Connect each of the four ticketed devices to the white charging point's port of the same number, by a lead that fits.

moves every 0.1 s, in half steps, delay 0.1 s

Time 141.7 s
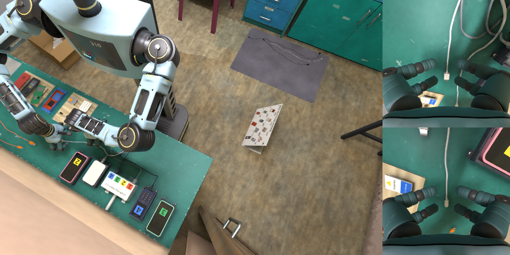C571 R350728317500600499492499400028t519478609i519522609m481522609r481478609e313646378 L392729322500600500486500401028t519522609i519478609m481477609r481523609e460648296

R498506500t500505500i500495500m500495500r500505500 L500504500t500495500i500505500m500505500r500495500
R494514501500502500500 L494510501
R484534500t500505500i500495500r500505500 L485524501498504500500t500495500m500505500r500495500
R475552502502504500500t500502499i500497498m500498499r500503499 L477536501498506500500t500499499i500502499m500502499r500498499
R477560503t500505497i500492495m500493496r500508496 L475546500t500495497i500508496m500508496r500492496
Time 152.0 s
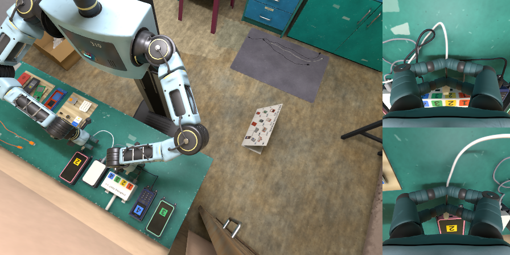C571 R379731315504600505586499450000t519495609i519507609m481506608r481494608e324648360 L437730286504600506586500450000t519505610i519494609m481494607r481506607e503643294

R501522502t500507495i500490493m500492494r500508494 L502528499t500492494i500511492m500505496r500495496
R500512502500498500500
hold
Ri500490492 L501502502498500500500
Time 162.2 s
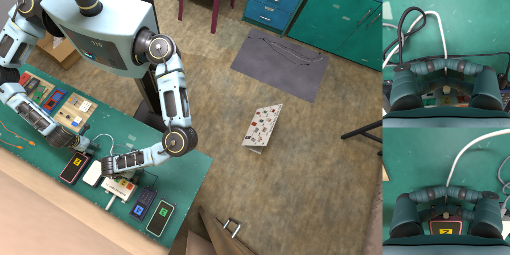C571 R378734310504600508589500454000t519495609i519506609m481506608r481494608e328649357 L435735281513599507587492451000t519505610i519494610m481494607r481506607e494646292

L499498506
L499498506
hold
Lt500488490i500518485m500511490r500489490
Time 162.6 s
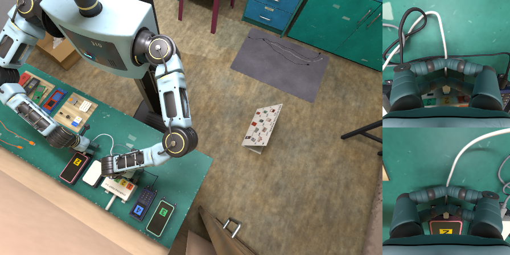C571 R378734310504600508589500454000t519495609i519506609m481505608r481494608e328649357 L435734281513599507587492451000t519505610i519494610m481494607r481506607e495646292

Lt500491493i500514489m500508494r500492494
Lt500492494i500512492m500505496r500495496
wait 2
L500500500i500512491
L499500498
hold
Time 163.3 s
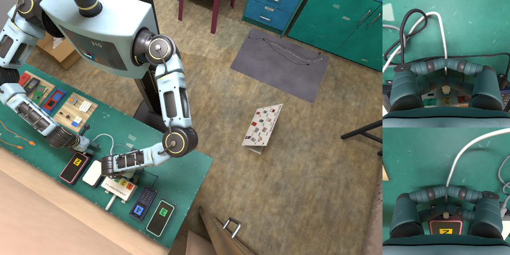C571 R378734310504600508589500454000t519495609i519506609m481506608r481494608e327649357 L435734281513599507587492451000t519505610i519493610m481494607r481506607e495646292

L497500497
L497500497
L497500495
hold
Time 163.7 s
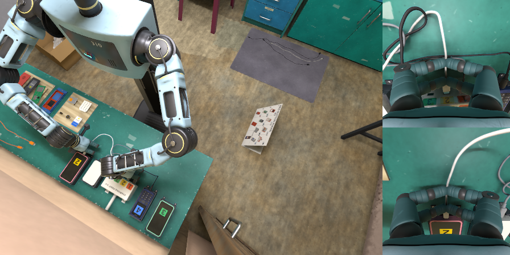C571 R378734310504600508589500454000t519495609i519506609m481506608r481494608e328649357 L435734281513599507587492451000t519505610i519493610m481494607r481506607e494646292

Lt500491492i500514489m500508494r500492494
L499498498t500489491i500516487m500509492r500491492
Lt500488490i500517485m500511491r500489491
Lt500487489i500519483m500513489r500487489
Lt500486487i500520481m500514487r500486487
R495498495 L497498495t500486486i500521479m500515485r500485485
R494498490 L494498490
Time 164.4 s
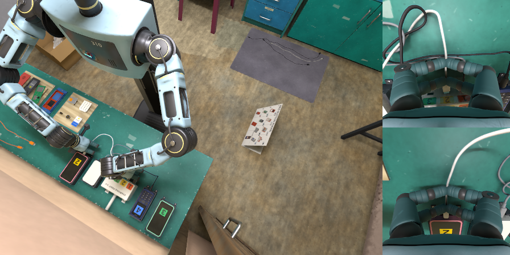C571 R378734310504600508589500454000t519495609i519506609m481506608r481494608e328649357 L435734281513599507587492451000t519505610i519494610m481494607r481506607e494646292

R490498483 L492498484
R485498476 L488498474
R482498471 L483500469
R483498469 L483500467
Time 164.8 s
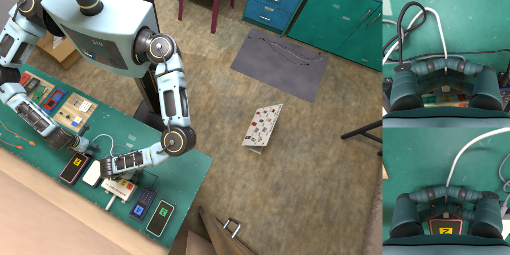C571 R377734309504600509589500455000t519495609i519506609m481505608r481494608e328649356 L434734279513599507587492451000t519505610i519494610m481494607r481506607e493646292

R483498469 L484498471
R483496469
L486496472m500515485
hold
